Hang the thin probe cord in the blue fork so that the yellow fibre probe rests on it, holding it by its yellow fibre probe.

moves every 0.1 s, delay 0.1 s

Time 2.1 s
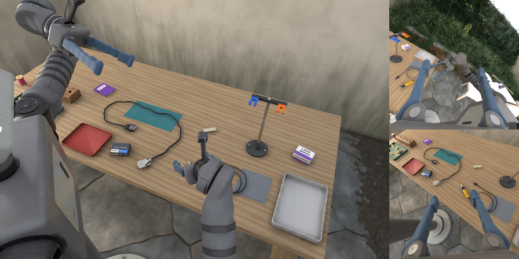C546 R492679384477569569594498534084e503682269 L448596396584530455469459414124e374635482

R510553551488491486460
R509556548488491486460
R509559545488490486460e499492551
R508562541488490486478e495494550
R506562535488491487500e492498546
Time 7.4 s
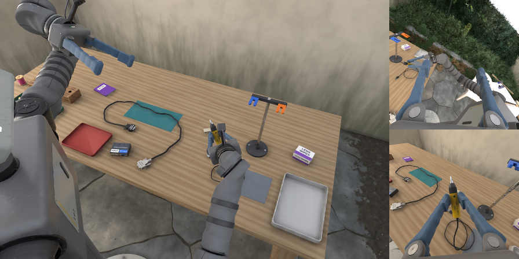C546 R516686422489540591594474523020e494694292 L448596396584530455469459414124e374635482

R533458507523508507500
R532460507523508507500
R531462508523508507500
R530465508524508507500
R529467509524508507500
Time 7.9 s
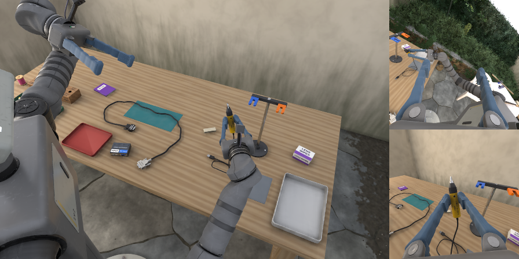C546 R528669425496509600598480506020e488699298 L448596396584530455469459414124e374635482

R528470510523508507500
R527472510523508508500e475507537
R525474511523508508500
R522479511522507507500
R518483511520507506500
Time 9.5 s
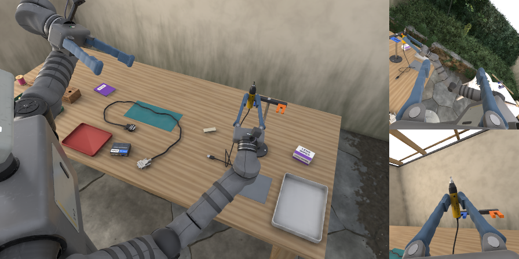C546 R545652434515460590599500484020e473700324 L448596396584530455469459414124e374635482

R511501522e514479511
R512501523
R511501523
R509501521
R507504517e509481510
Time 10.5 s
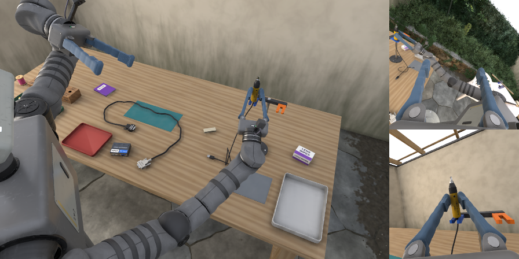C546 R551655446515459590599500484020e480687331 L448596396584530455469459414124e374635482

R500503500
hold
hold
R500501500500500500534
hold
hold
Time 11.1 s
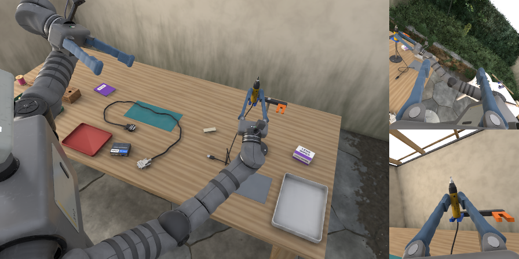C546 R551656446515459590599500484020e480687331 L448596396584530455469459414124e374635482

hold
hold
hold
R500499498
R499498490
R497497478
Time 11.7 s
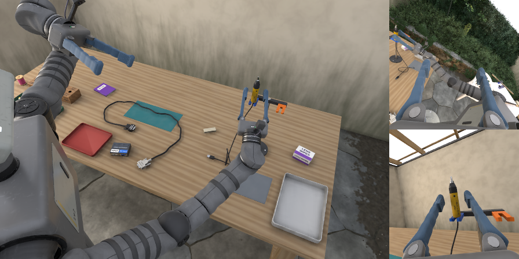C546 R551656446515459590599500484054e479687331 L448596396584530455469459414124e374635482

R494495461
R491492448
R488490442500499500500
R488490442
R489491450
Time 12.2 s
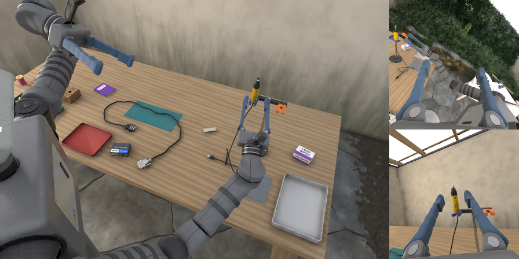C546 R548653429516460590599500483054e479699318 L448596396584530455469459414124e374635482

R491493459
R494496474
R497498486
hold
hold
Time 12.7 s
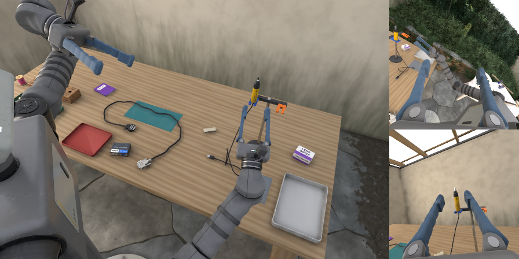C546 R545651416515460590599500484054e479706304 L448596396584530455469459414124e374635482

hold
hold
hold
hold
hold
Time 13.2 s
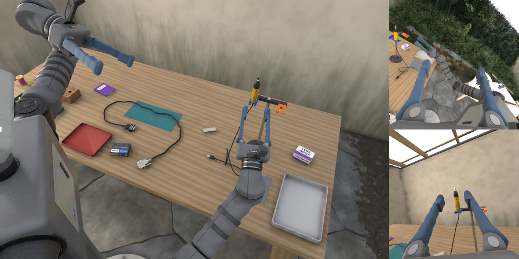C546 R546651416515459590599500484054e479707304 L448596396584530455469459414124e374635482

hold
hold
hold
hold
hold
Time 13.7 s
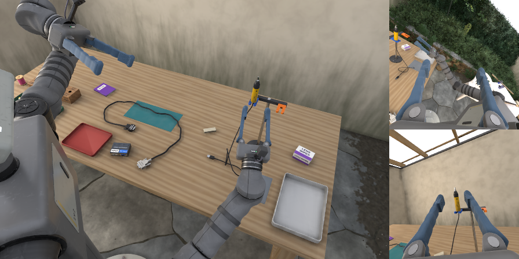C546 R546651416515459590599500484054e479707304 L448596396584530455469459414124e374635482

done
